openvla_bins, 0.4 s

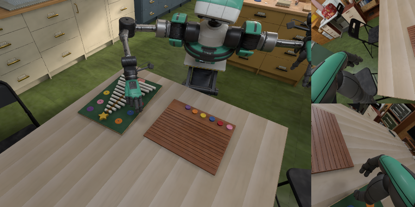R -88 15 916, 1 78 62, 21 61 -77, 42, tips 15 18 125, 23 76 125, 6 75 125, -10 40 66, -22 39 60. L 594 -116 762, -2 71 70, 8 -70 71, 96, tips 15 12 123, 21 -106 124, 4 -106 125, -13 -107 122, -28 -104 102. Base. Camera 760, 2 -71 -70

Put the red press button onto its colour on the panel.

203 133 127 134 138 137 104 128 131 128 128 126 128 129 127 128 128 128 127 129 128 128 128 128 128 128 128 128 255 128 128 128 128 128 128 128 128 128 128 128 128 128 128 128 128 128 128
